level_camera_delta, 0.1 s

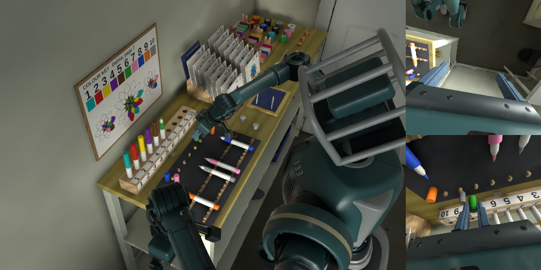R -20 955 979, -45 86 24, -47 0 -88, 17. L -59 763 391, 0 100 0, -47 0 -88, 110. Base. Camera 1022, 0 70 71, 100 0 0

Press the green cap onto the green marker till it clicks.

R459449501500500500483 L500500500 B500500500
